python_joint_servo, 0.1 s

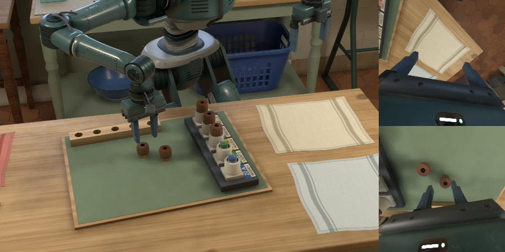R joints 81 86 -88 109 -93 84 29, 373 -439 901, 0 0 -100, -10 -100 0, 43. L joints 109 23 -93 87 -73 96 -116, 474 75 1073, 0 0 -100, 0 100 0, 110. Torso joints 374. Base. Camera 1545 -1116 1849, -67 48 -56, 59 81 -2
right.servo_j([1.416, 1.500, -1.537, 1.900, -1.620, 1.460, 0.499])
right.gripper.move(0.043)
left.servo_j([1.903, 0.409, -1.616, 1.516, -1.270, 1.674, -2.026])
left.gripper.move(0.110)
torso.move(0.374)
base.move(0.000, 0.000, 0.000)

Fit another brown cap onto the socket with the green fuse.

right.servo_j([1.398, 1.525, -1.546, 1.899, -1.626, 1.432, 0.440])
